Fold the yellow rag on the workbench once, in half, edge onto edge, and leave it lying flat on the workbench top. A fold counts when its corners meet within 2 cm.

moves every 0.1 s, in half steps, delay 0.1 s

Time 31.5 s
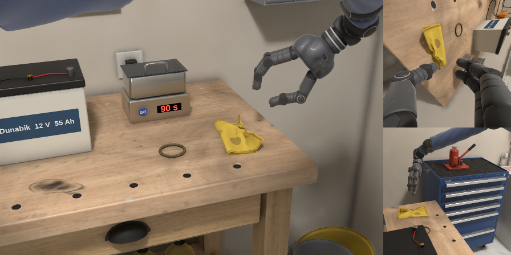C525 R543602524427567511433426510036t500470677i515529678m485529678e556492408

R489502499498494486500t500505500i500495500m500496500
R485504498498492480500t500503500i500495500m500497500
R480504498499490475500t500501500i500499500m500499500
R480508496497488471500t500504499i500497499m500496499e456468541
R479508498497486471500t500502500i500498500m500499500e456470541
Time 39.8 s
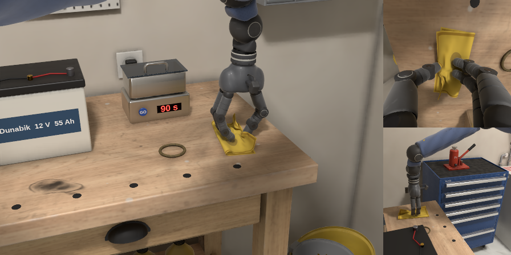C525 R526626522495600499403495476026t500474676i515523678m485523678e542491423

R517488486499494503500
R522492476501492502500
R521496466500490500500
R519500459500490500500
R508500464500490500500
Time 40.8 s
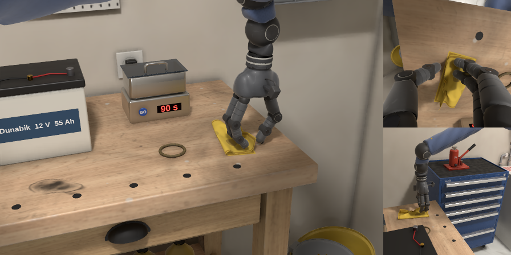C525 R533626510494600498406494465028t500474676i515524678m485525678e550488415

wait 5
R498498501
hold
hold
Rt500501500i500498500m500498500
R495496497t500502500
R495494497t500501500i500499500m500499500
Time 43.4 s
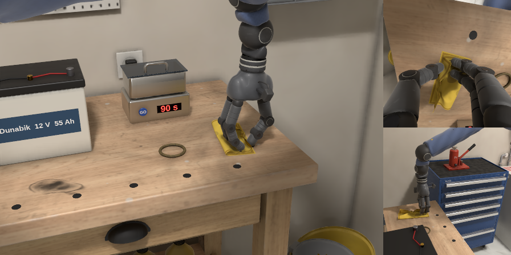C525 R529628509494600498406493465014t500482676i515518678m485518678e549488416

hold
R497498499
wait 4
R497500499501500497500
Rt500497500i500502500m500502500
R495500497t500496500
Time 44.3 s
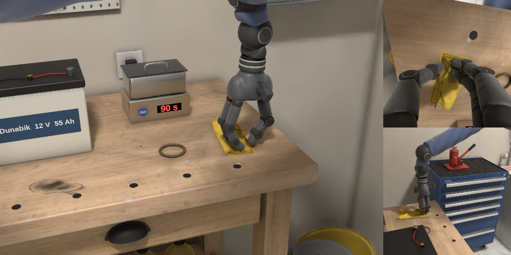C525 R529627509495600498406495465015t500481676i515518678m485518678e549488415

R493500498499500498500t500493500i500504500m500504500
R493498498501500497500
R492498496t500491501i500505500m500505500
R494500495
R495500497t500491501i500505500m500505500
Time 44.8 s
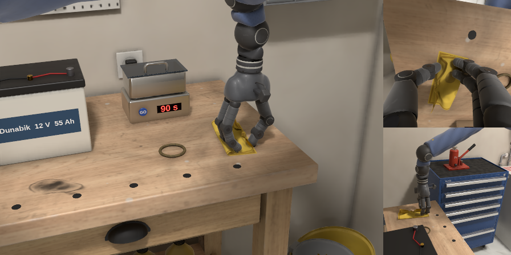C525 R528628509496600499406496465028t500473676i515524678m485524678e550488415

R493500498499500498500
R492500496t500491500i500505500m500505500
R492500496
R495498497t500493500i500504500m500504500
R495498497t500495501
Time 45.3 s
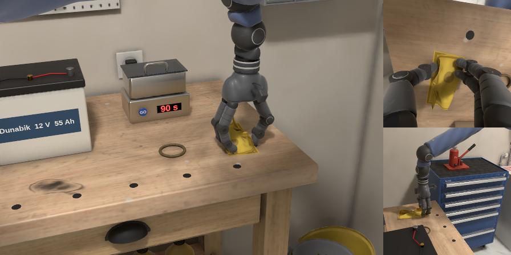C525 R526628508497600499406497465043t500464676i515530678m485530678e549488416

R493500498t500494501
Rt500502500i500496499m500496499
Rt500508499i500493499m500493499
R497500499t500511498i500491498m500491498
hold
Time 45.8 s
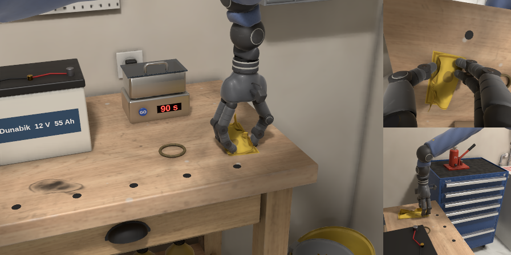C525 R526628508497600499406497465034t500469675i515525677m485525677e549488416

Rt500499501i500506501m500506501
Rt500495503
Rt500494503
R497498499t500494502
Rt500495501
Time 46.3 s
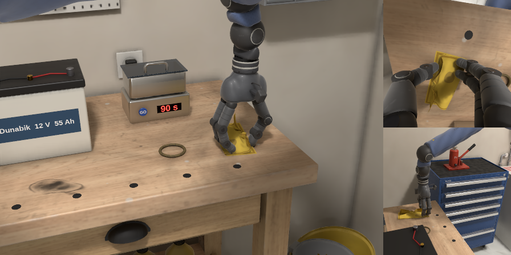C525 R526628508497600499406497465040t500468677i515531678m485531678e549487415

R500498500t500501500i500499500m500499500
R503490501t500506499i500496499m500496499
R506482505501502502500t500510498i500493499m500493499
R510478514501506504500t500501500i500499500m500499500
R513480523499512503500t500497501
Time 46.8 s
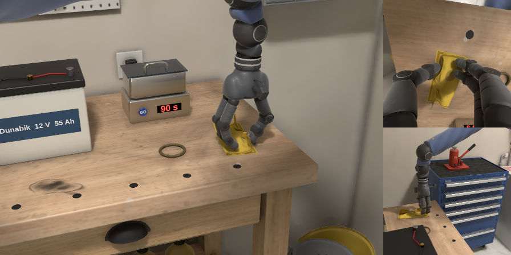C525 R528625510495600499406495467029t500474676i515526677m485526677e550487415

R508486533498518501500t500495501i500503501m500503501
R499492525500512500500
hold
hold
hold
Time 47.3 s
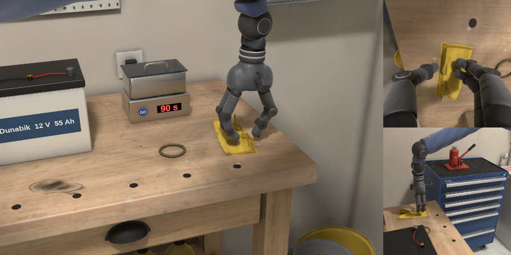C525 R529623514495600499403495475037t500469677i515529678m485529678e548488417

hold
R498496513500508500500t500502500i500498500m500498500
R497496530500516500500t500505499i500496499m500496499
R496496547500524500500t500501500i500499500m500499500
R495498558500530500500t500504499i500496499m500496499
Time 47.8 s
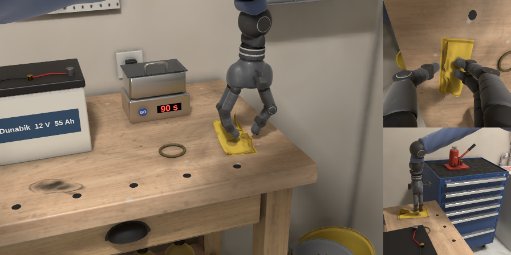C525 R529623521494600499401494486031t500472676i515526678m485526678e544491421

R491500559500532500500t500500501i500500501m500500501
R490502555500530500500t500503500i500498500m500498500
R489504545500528500500i500498500m500498500
R489504533499524498500i500498500m500498500
R491506518501514497500t500504499i500496499m500496499
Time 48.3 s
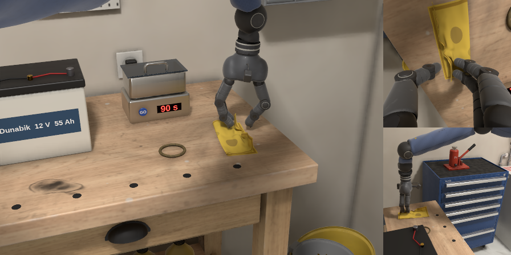C525 R527625535493600500401494514026t500475676i515524678m485524678e533499431

R492504507502506499500t500504500i500495500m500495500
R492502500
R489502499t500503501i500496501m500496501
Rt500502500i500499500m500499500
R496498499i500498500m500498500
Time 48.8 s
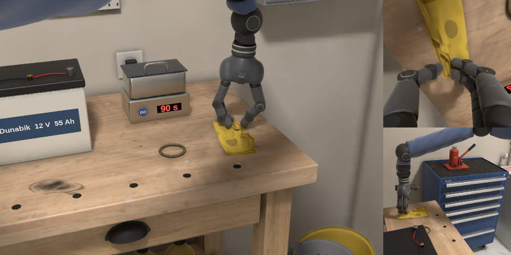C525 R526626536494600501402494516016t500480676i515519678m485519678e532500432

Rt500501500i500499500m500499500
hold
hold
hold
R497498497
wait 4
R493500498500502500500
R493504498
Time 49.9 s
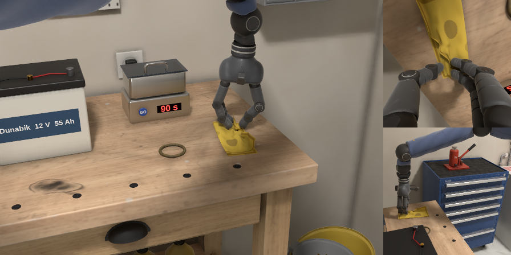C525 R526626536494600501402493517014t500481676i515518678m485518678e532500432

R496504499
R497502499
R497502499
R497496499
hold
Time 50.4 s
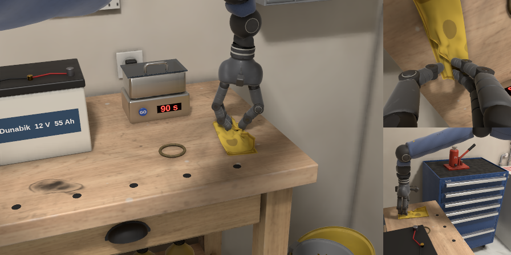C525 R525627536494600501402494517014t500481676i515518678m485518678e532501432

hold
hold
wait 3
R497498497
R497500497501500497500t500498500i500502500m500502500
R496500499t500497500
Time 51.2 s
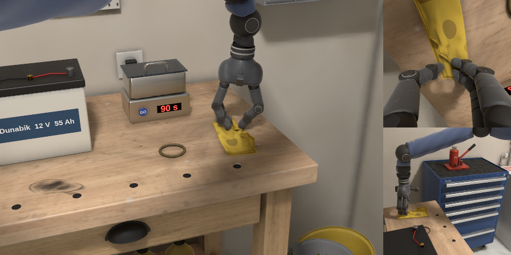C525 R525627536494600501402494517014t500481676i515518678m485518678e532501432

R494502500499498498500
R494500500t500494501i500504500m500503500
R492500500499500498500t500495501i500502500m500502500
Rt500491501i500505500m500505500
R493500498499500498500t500493501i500502500m500502500
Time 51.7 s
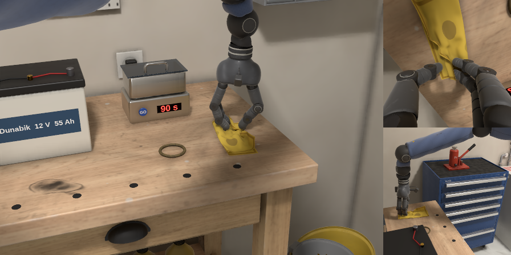C525 R524628536496600501401496517022t500477676i515522678m485521678e531501433

R491500499t500489501i500505500m500506500
R492500500t500492501i500502500m500502500
R494500500t500489501i500506500m500506500
R493500498t500493501i500503500m500503500
R493500498500500500500t500491500i500505500m500505500
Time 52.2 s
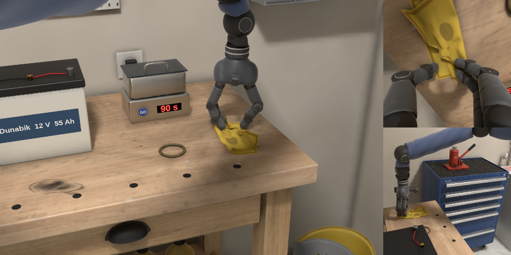C525 R523627537497600501401497517038t500467676i515528678m485528678e530501433

R493500498
hold
Rt500495501
Rt500502500i500496499m500496499
Rt500508499i500493498m500493498
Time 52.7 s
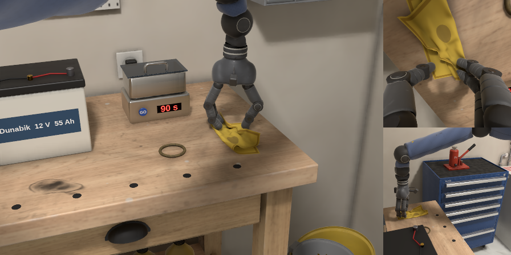C525 R522627537497600501401497516048t500461676i515531678m485531678e530501433

Rt500511498i500491498m500491498
hold
hold
Rt500501501i500498501m500498501
Rt500499501i500500501m500500501
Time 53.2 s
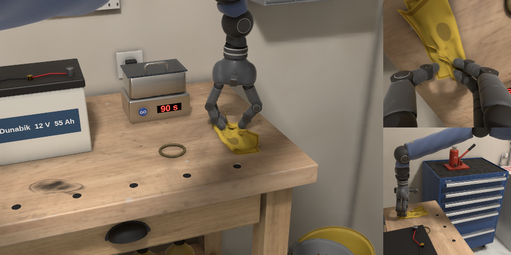C525 R522628537497600501401497517028t500471674i515522676m485522676e530501433

hold
Rt500499501
hold
R497496499
R497494499i500502501m500502501
R497488499t500499501i500505501m500505501
R499478496i500507501m500506501
R501468496i500505500m500505500
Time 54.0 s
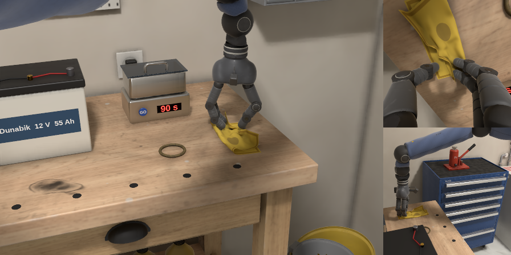C525 R522626537496600501401496517032t500470676i515525678m485525678e531499433

R505462494
R505462494
R504468492
R501476491
R500482494
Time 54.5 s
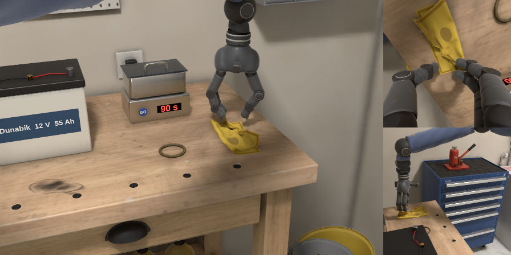C525 R524618535497600501401496516036t500470677i515529678m485529678e534494430

R499488496
R497494497499500498500
hold
hold
hold
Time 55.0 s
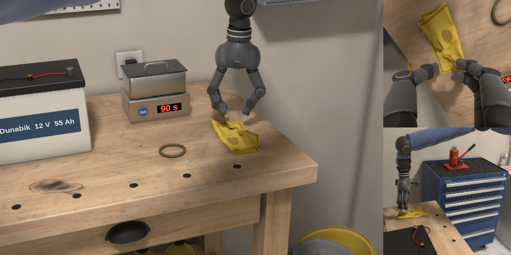C525 R524616535497600501401497517036t500470677i515529678m485529678e534493430

R503496489501492502500t500502500i500499500m500499500
R509494476501482504500t500505498i500497499m500497499
R519496461501474504500t500501500i500499500m500499500
R523500447501466502500
R525508438501464502500e537488465
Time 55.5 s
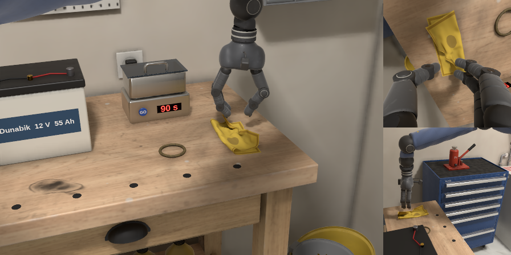C525 R528616528495600501400495501032t500472676i515527678m485527678e542491423

R526512435500464500500e536490466
R522518443500466500500e527494473
R517524453499470503500
R510526470499476503500t500504499i500498500m500498500
R503522482500484500500t500504500i500497500m500497500
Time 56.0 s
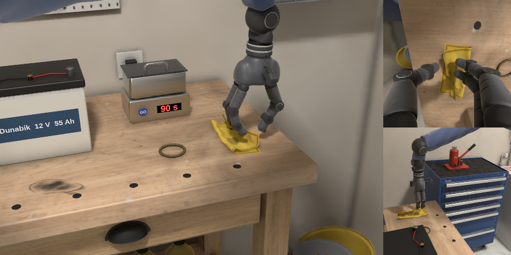C525 R534622513494600499405494469034t500471677i515528678m485528678e550488415

R497518490t500504500i500495500m500495500
R494512495500498500500t500502500i500498500m500498500
R492504496t500503500i500498500m500498500
R490500495t500502500
R490500495t500504499i500497499m500496499
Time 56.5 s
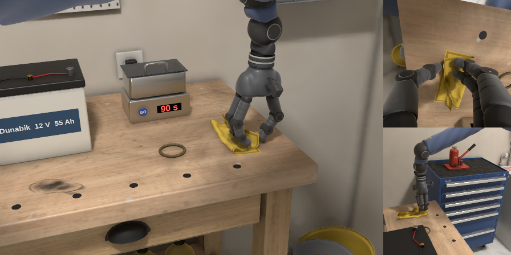C525 R534626512494600498407494464024t500477676i515524678m485524678e550490415

R491500497498500501500t500504500i500496500m500496500
R489498497i500496500m500496500
R489498497i500496501m500497501
Rt500502500i500498500m500498500
Rt500500501
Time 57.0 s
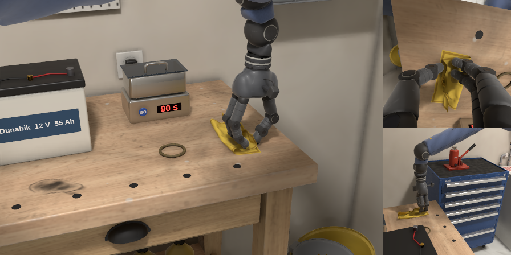C525 R532627511494600498407493464015t500481676i515519678m485519678e550490415

Rt500499500m500499500
Rt500499500
hold
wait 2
R495498497
R494500495
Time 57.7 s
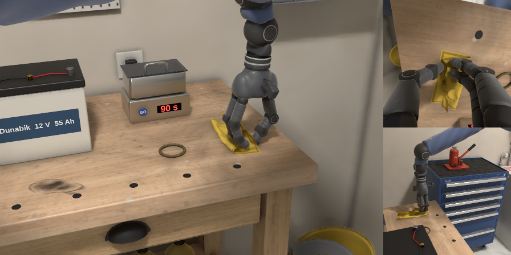C525 R532627511494600498407493464015t500481677i515518678m485518678e550490415

R495502497
R497502499
R497502499
R497496499
hold
